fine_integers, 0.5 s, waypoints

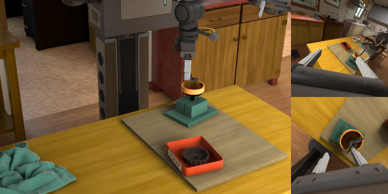R 466 -10 152, 0 0 -100, 86 -51 0, 68. L 490 329 304, 66 -69 -30, -69 -71 11, 110. Base. Camera 1750 -777 812, -81 38 -45, 43 90 0
46570,-967,15188,-27269,-15582,-49,6804,48985,32920,30423,20532,-7338,14329,11000,0,0,0

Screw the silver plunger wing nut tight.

49153,873,15157,-24088,-20206,2,6763,48962,33062,30382,20529,-7331,14333,11000,-11,0,2
